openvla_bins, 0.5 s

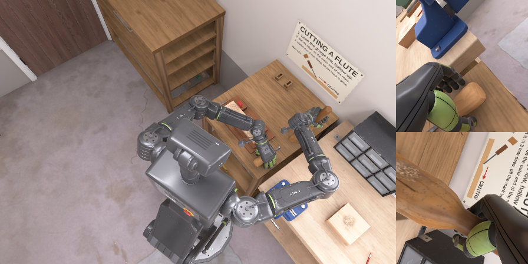R 594 -42 1385, 82 41 40, 11 -80 58, 2, tips 15 34 123, 21 50 124, 4 51 125, -12 51 122, -28 53 109. L 326 146 1469, 5 38 92, -51 -79 35, 61, tips 15 -9 124, 21 -84 126, 4 -84 125, -12 -84 121, -27 -87 109. Base. Camera 2278, -2 -42 -91

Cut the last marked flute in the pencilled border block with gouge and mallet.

128 128 128 128 128 128 0 133 155 109 126 111 118 128 120 123 128 124 128 129 125 128 128 127 129 126 135 130 161 128 128 128 128 128 128 128 128 128 128 128 128 128 128 128 128 128 128
